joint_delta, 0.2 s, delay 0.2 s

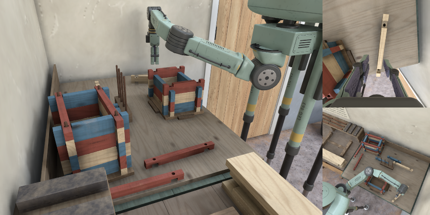R joints 25 108 87 72 -107 -99 -82, 500 -530 969, 0 1 -100, -28 -96 -1, 38. Torso joints 617. Base. Camera 923 672 1340, -32 -82 -47, -93 36 1

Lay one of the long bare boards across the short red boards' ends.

R527446524486552537548500
